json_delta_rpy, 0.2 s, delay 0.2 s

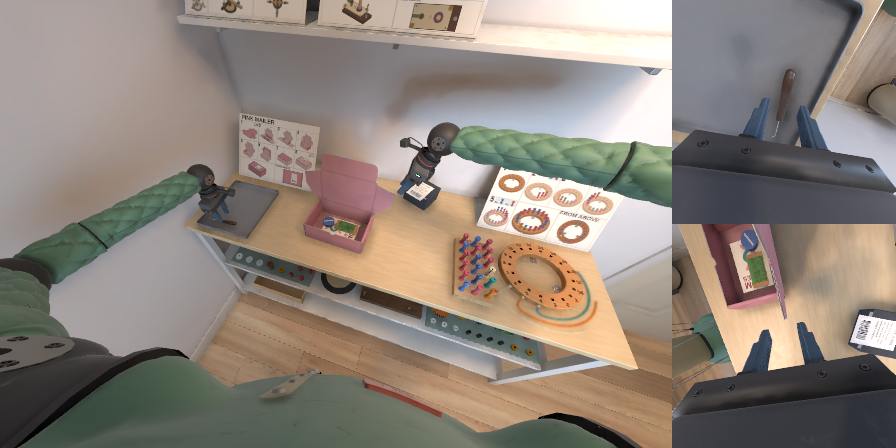R 780 -134 252, 7 33 -94, 97 -25 -2, 37. L 723 581 56, 0 0 -100, -99 11 0, 39. Head 8 50. Camera 141 13 800, 63 9 -78, 14 -99 0

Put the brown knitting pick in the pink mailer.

{"right": {"position": {"x": 0.0, "y": 0.1, "z": 0.0}}, "left": {"position": {"x": -0.4, "y": -0.8, "z": -13.2}}}
